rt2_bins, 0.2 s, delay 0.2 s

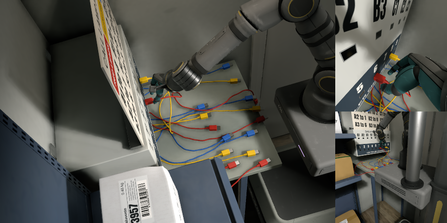R 556 -159 1003, 49 9 -87, 3 -100 -9, 16, tips 12 19 104, 13 59 106, 6 36 59. Base. Camera 509 484 1883, 2 -55 -84, -96 23 -17

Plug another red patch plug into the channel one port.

0 97 140 124 126 162 123 208 128 128 128 128 128 128 128 127 129 128 128 128
